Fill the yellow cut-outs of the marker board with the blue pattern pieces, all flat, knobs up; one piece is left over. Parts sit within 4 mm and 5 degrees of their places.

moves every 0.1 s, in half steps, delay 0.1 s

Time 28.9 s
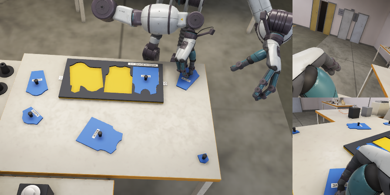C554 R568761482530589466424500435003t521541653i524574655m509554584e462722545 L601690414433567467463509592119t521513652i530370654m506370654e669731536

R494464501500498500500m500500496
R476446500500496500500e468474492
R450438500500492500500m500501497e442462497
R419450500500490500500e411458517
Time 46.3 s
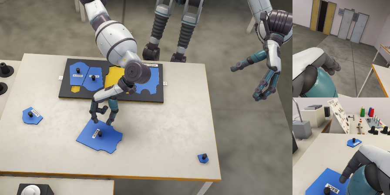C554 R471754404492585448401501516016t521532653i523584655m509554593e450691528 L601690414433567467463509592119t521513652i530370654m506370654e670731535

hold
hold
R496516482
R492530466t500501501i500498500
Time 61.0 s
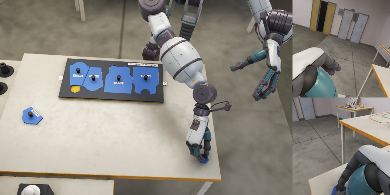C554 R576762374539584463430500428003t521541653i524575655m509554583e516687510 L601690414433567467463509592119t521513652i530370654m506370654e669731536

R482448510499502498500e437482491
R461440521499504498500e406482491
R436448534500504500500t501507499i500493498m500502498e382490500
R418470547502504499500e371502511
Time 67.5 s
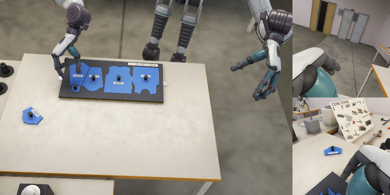C554 R428745467528584453411504454031t521523653i522593655m509554591e391668606 L601690414433567467463509592119t521513652i530370654m506370654e669731536

R473416547m500500502e483450562
R478432538
R483450527
R490474513
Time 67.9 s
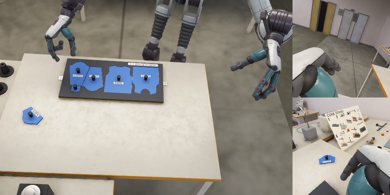C554 R423731475528584453411504454031t521522653i522593655m509554593e388660618 L601690414433567467463509592119t521513652i530370654m506370654e670731535

hold
hold
hold
hold
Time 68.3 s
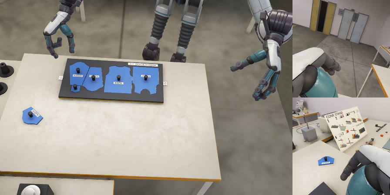C554 R423730476528584453411504454031t521522653i522593655m509554593e388659618 L601690414433567467463509592119t521513652i530370654m506370654e670731535

hold
hold
hold
hold
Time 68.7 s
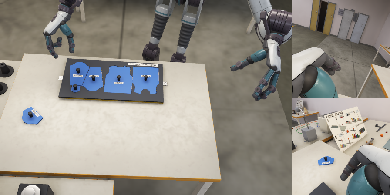C554 R423730476528584453411504454031t521522653i522593655m509554593e388659618 L601690414433567467463509592119t521513652i530370654m506370654e670731535

hold
hold
hold
hold
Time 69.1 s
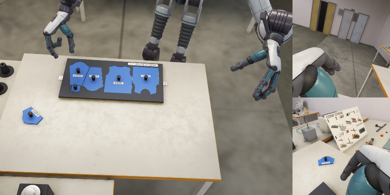C554 R423730476528584453411504454031t521522653i522593655m509554593e388659618 L601690414433567467463509592119t521513652i530370654m506370654e670731535

done
